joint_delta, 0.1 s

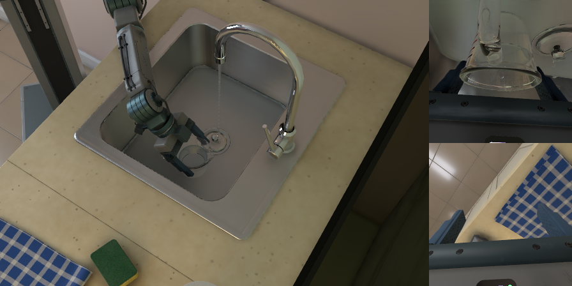R joints 48 0 68 0 -116 0, 724 -240 1084, 0 0 -100, 0 100 0, 110. L joints 5 8 86 -26 -69 61, 568 411 842, 37 53 -77, -82 57 0, 95. Torso joints 918. Camera 1224 318 2055, -49 11 -87, 21 98 0

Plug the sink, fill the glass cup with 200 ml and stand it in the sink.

L499501500502502502490
